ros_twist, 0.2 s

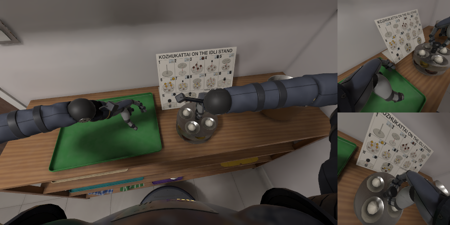R 451 -157 164, 0 1 -100, 97 -23 -1, 27, tips 15 26 124, 24 67 125, 6 67 125, -10 42 56, -22 42 51. L 442 104 152, -15 -48 -86, -95 31 0, 76, tips 15 -1 124, 24 -92 125, 6 -92 125, -10 -40 66, -21 -39 60. Base. Head -3 55. Camera 123 -5 641, 57 -3 -82, -6 -100 0

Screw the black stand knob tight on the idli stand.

right_twist: {linear: {x: 0.000, y: 0.000, z: 0.000}, angular: {x: 0.01, y: 0.02, z: -1.96}}
right_gripper: {position: 0.012}
right_thumb: {thumb_x: 0.000, thumb_y: 0.000, thumb_z: 0.000}
right_index: {index_x: 0.000, index_y: 0.000, index_z: 0.000}
right_middle: {middle_x: 0.000, middle_y: 0.000, middle_z: 0.000}
right_ring: {ring_x: 0.000, ring_y: 0.000, ring_z: 0.000}
right_little: {little_x: 0.000, little_y: 0.000, little_z: 0.000}
left_twist: {linear: {x: 0.000, y: 0.000, z: 0.000}, angular: {x: 0.00, y: 0.00, z: 0.00}}
left_gripper: {position: 0.076}
left_thumb: {thumb_x: 0.000, thumb_y: 0.000, thumb_z: 0.000}
left_index: {index_x: 0.000, index_y: 0.000, index_z: 0.000}
left_middle: {middle_x: 0.000, middle_y: 0.000, middle_z: 0.000}
left_ring: {ring_x: 0.000, ring_y: 0.000, ring_z: 0.000}
left_little: {little_x: 0.000, little_y: 0.000, little_z: 0.000}
cmd_vel: {linear: {x: 0.000, y: 0.000}, angular: {z: 0.00}}
head: {pan: 0.00, tilt: 0.00}
